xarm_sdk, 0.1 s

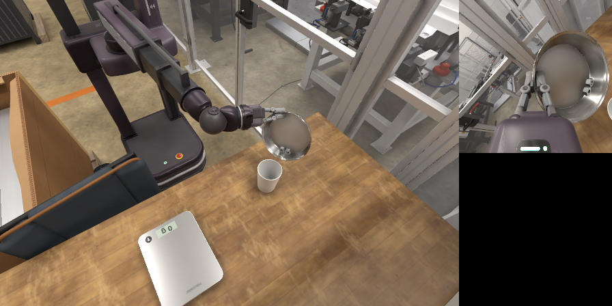R 816 248 1078, 30 95 -10, 74 -30 -60, 3. Camera 1154 -122 1559, -50 30 -81, 52 85 -1
arm.set_servo_cartesian([816.2, 247.6, 1077.6, -99.9, -52.5, -10.0])
arm.set_gripper_position(33)

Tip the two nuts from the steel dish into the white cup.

arm.set_servo_cartesian([818.1, 243.6, 1080.4, -98.0, -52.0, -11.4])
arm.set_gripper_position(0)
